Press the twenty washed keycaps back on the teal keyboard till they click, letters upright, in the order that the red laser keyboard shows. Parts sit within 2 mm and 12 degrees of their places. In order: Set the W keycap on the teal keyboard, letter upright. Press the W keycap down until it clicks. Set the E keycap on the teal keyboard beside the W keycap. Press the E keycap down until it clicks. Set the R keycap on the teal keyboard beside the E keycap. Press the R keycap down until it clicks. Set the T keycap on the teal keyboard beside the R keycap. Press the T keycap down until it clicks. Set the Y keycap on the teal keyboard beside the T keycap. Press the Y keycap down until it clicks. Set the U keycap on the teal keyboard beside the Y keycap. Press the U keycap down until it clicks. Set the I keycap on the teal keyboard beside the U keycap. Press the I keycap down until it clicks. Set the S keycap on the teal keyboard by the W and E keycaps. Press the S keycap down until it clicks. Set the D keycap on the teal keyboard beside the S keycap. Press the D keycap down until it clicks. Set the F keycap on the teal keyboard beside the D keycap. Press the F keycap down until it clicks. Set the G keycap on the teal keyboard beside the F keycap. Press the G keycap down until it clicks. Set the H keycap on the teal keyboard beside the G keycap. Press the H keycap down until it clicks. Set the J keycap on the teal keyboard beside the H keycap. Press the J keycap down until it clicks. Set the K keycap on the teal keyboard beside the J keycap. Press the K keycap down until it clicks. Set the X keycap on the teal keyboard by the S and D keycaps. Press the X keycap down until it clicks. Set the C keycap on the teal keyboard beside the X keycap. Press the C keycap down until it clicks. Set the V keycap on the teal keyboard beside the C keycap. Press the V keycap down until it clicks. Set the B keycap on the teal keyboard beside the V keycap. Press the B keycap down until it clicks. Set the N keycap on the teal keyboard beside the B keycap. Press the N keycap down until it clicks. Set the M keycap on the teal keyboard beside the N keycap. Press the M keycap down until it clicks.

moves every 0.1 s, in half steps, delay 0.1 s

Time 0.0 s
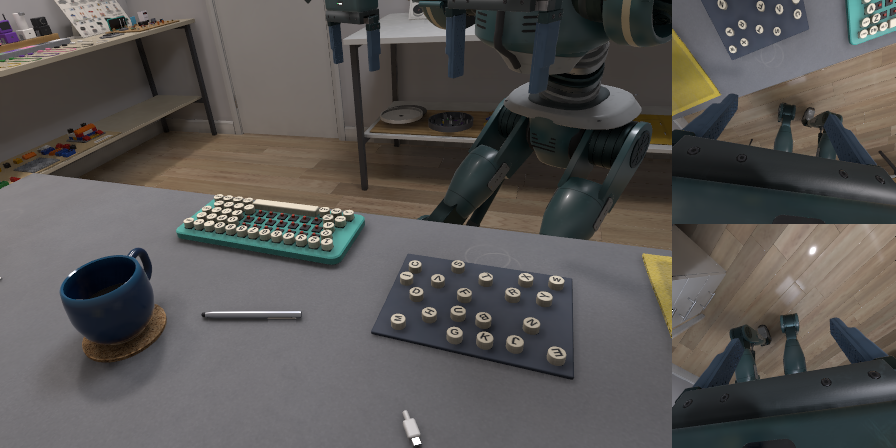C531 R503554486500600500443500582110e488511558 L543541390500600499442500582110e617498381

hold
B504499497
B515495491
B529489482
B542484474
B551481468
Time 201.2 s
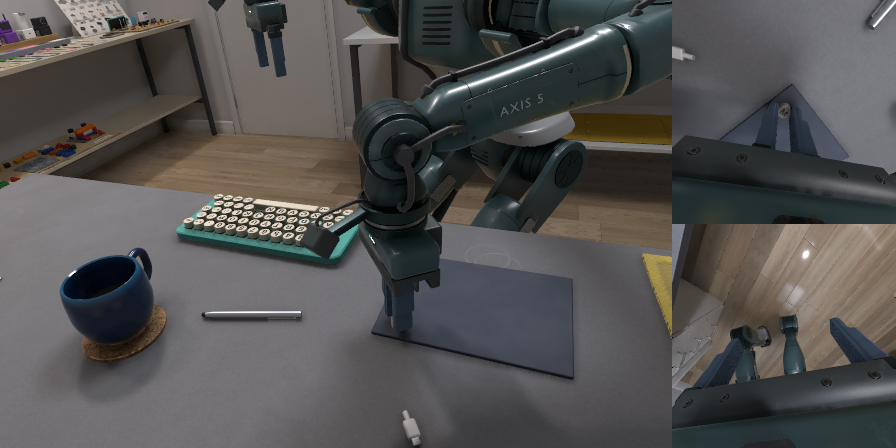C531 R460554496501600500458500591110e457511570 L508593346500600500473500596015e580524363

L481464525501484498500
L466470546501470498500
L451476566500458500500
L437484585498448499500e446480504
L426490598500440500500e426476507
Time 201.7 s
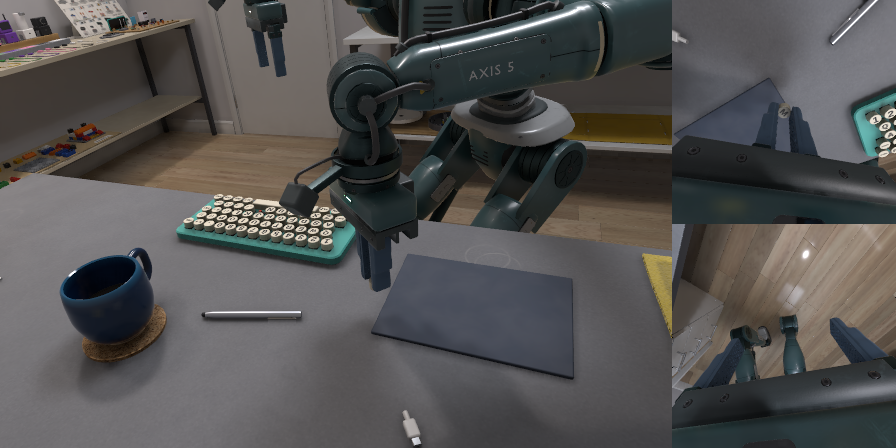C531 R460554496501600500458500591110e457511570 L501584355500600500454500589015e575522363

L419494608500432500500
L417500612502428501500
L417504614502428501500
L415502611499428502500e398488536
L420504604499432502500e404486542
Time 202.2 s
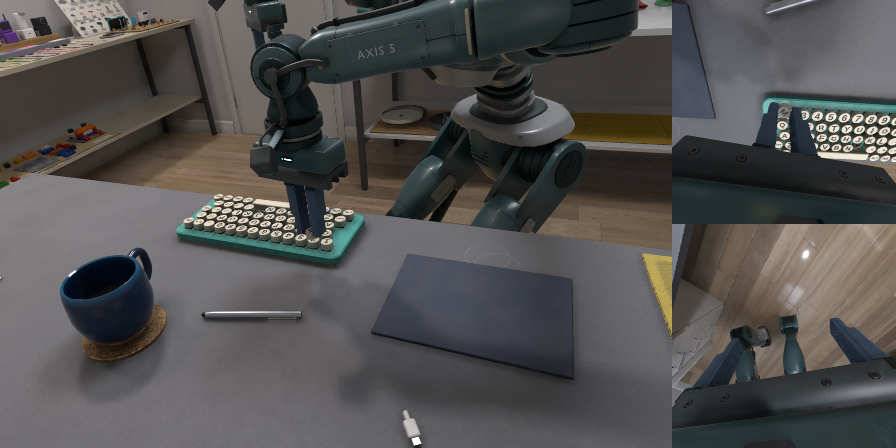C531 R460554496500600500458500591110e457511570 L480583383500600500412501547015e552518368

L427506596499436502500
L439510583502446501500
L448512569501456503500
L460510550499466502500
L472508535500476500500
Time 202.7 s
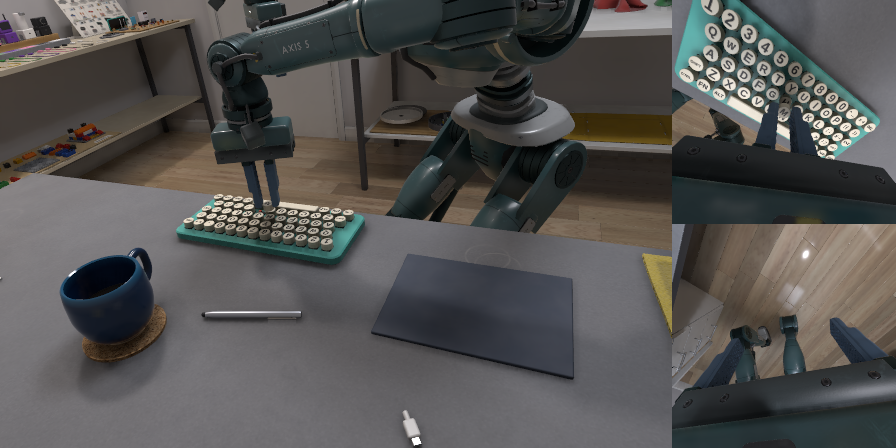C531 R460554496501600500458500591110e457511570 L462585407500600499400500496015e530517379

L483506520500486500500
L492506512500492500500
L496502505
hold
hold
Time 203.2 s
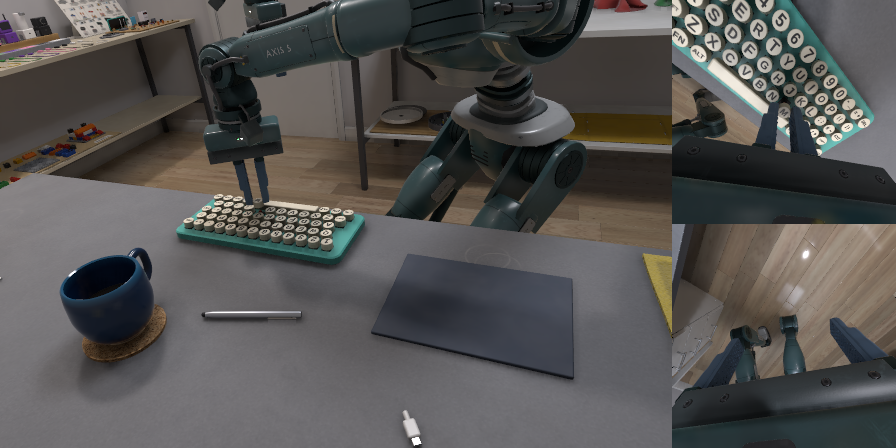C531 R460554496501600500458500591110e457511570 L457587413500600499401500483015e525518383

hold
L501506498
L501512496501502503500
L501516498
L500512500e500500500
L500506500e497494503
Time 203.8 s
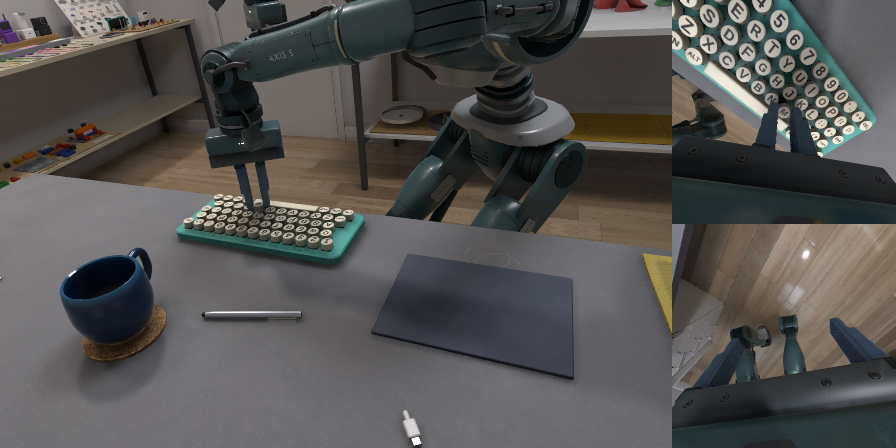C531 R460554496501600500458500591110e457511570 L458588412499600500401499484015e526519383

Le500498500
hold
hold
L500500500500500500510
L500500500500500500507
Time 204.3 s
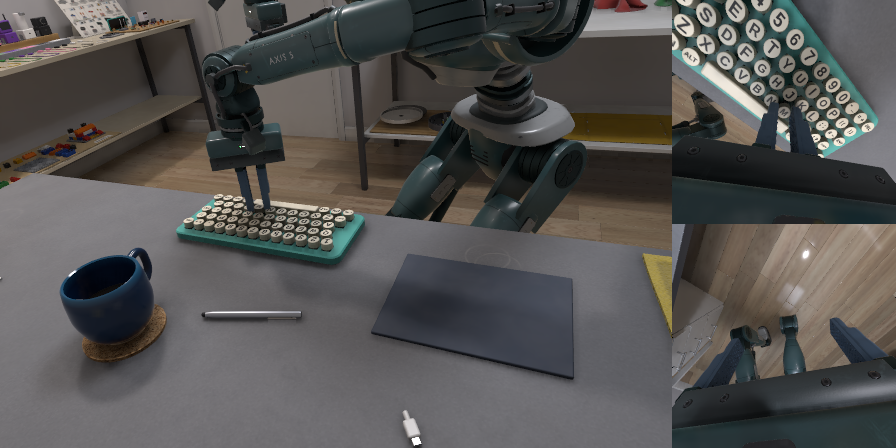C531 R460554496501600500458500591110e457511570 L458589412499600500401499484015e525519383

hold
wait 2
L500498500
L500496500
L500496500
L500498500
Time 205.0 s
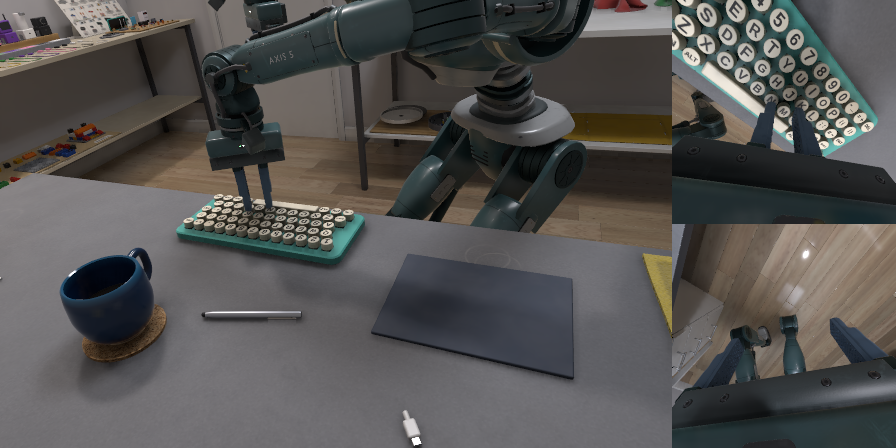C531 R460554496501600500458500591110e457511570 L458589412499600500401499484022e525518383

hold
hold
L500500500500500500478
hold
hold
hold
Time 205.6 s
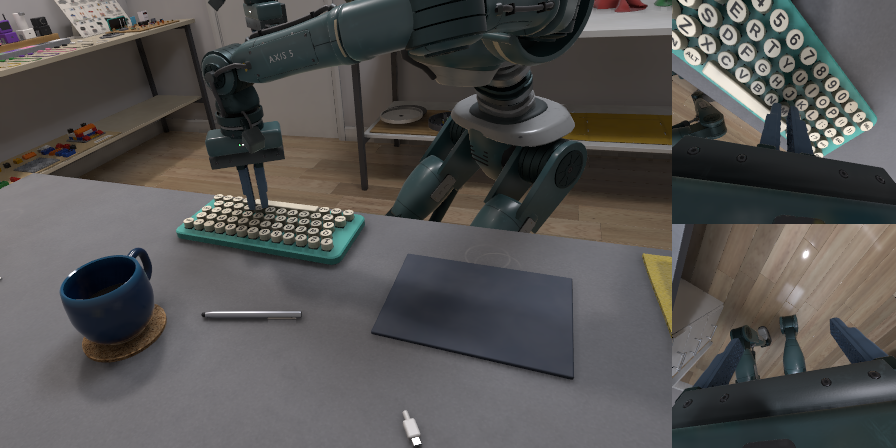C531 R460554496501600500458500591110e457511570 L458589412499600500401499484005e525518383

hold
hold
L500504500
L499512502
L499520502
L500528500
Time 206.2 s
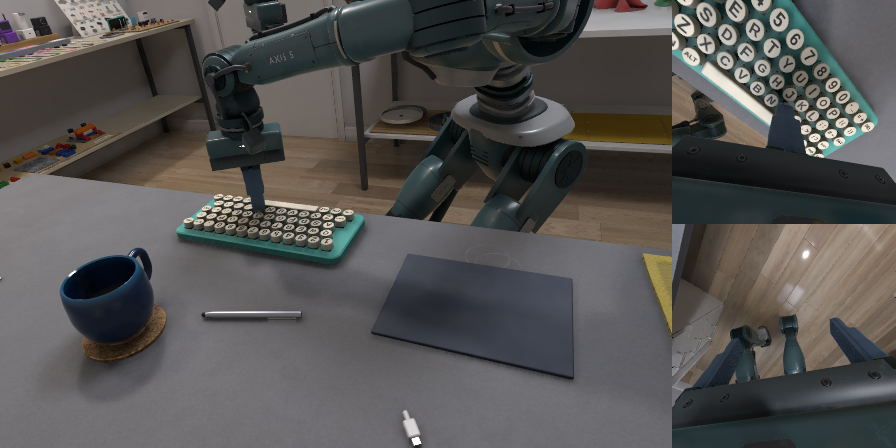C531 R460554496501600500458500591110e457511570 L458589412499600500401499484000e525519383

L500532500
L502534501
L502522501
L501502503
L499492502
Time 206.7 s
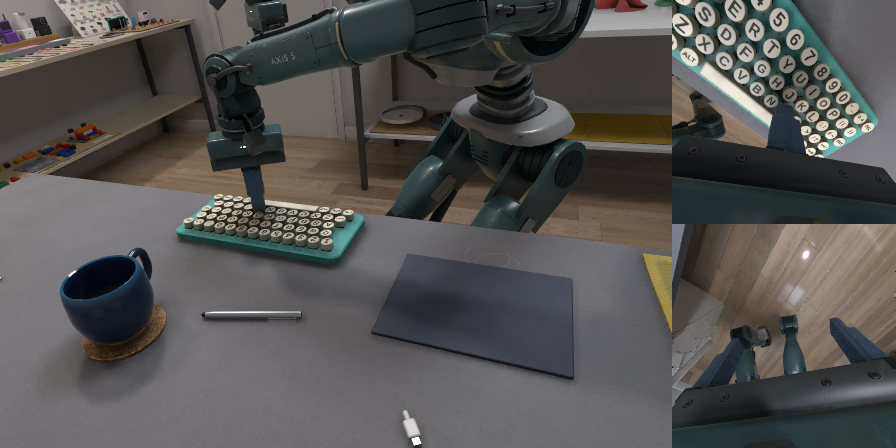C531 R460554496500600500458500591110e457511570 L458590412498600499401498484000e525519383

L499490502
hold
hold
hold
L501484503500500500540
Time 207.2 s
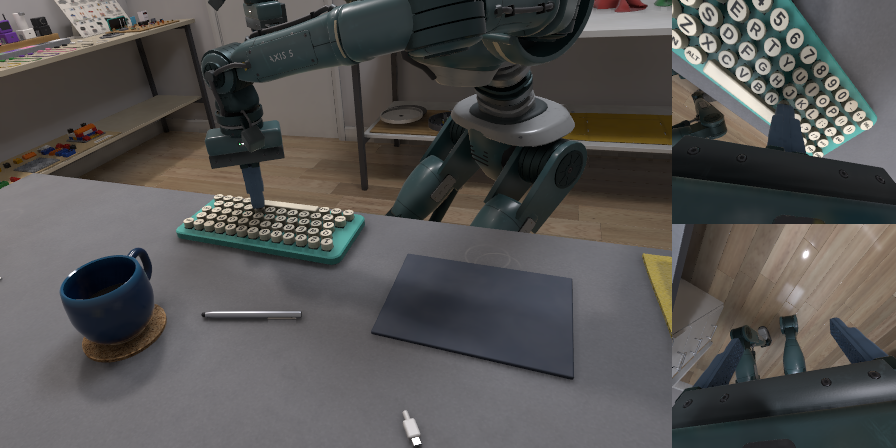C531 R460554496501600500458500591110e457511570 L458588412499600500401499484000e525519383

L504464508500500500540e501478503
L510442522500500500540e505464504
L515430537500500500540e504460506
L523420552500500500540e503456509
L530418564501500498540e499454515
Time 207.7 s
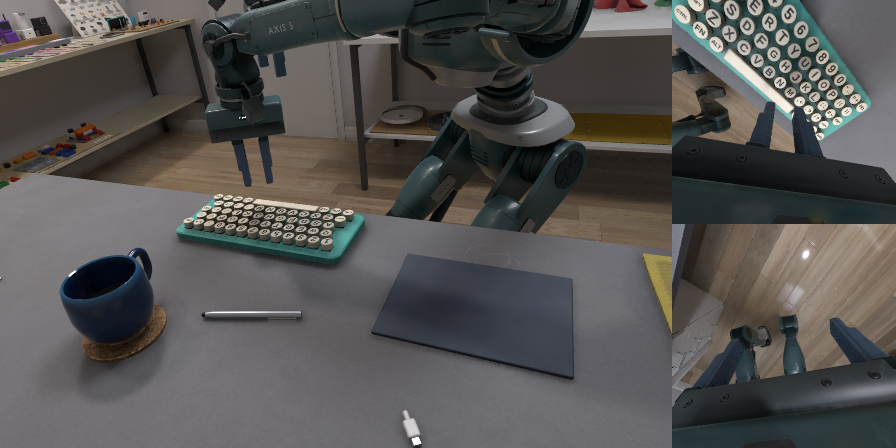C531 R460554496501600500458500591110e457511570 L459577417498600500401498484028e526512383

L531428573499500497533
L531440573
L526458561
L521474547
L511488525
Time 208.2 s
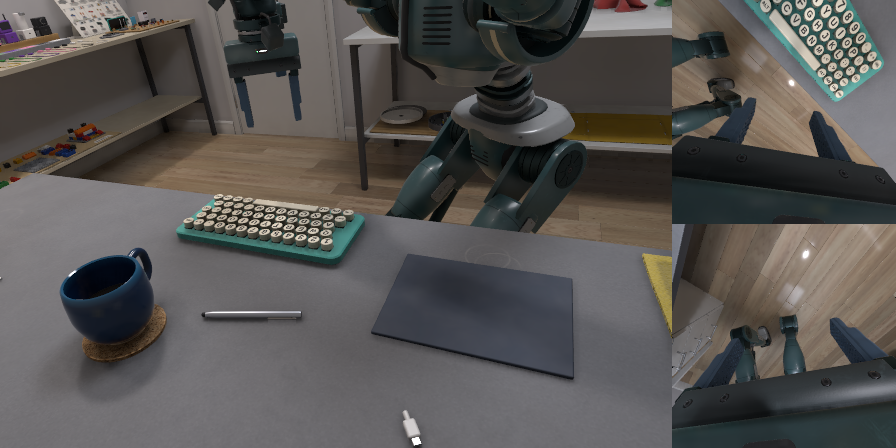C531 R460554496501600500458500591110e457511570 L467560434499600499401499484070e526502388

hold
L500500500
hold
hold
hold
